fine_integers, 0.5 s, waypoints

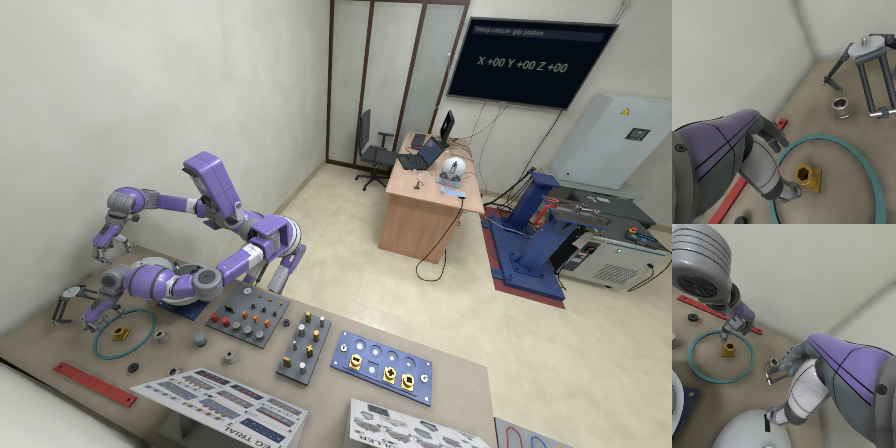R 531 -201 242, 0 0 -100, 100 -1 0, 54, tips 15 12 124, 24 81 126, 7 82 125, -10 40 66. L 678 -57 102, -1 0 -100, -97 26 1, 54, tips 15 -12 125, 24 -81 125, 6 -81 126, -10 -40 66. Base. Camera 624 868 1000, -66 -40 -63, -56 83 6
53078,-20091,24206,-22274,-22149,-11,5445,1528,1196,12405,2401,8128,12572,689,8155,12516,-1023,4036,6555,67825,-5671,10246,19095,-24883,-146,5439,1467,-1188,12462,2382,-8135,12535,605,-8118,12552,-975,-4024,6562,0,0,0

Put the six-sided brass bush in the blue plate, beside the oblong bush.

53062,-20063,24280,-22274,-22150,-26,5458,1534,1204,12407,2399,8145,12573,685,8159,12512,-1024,4027,6480,67865,-5590,8445,19133,-24892,-29,5373,1469,-1291,12463,2406,-8051,12516,600,-8126,12473,-980,-4100,6558,-1,6,2
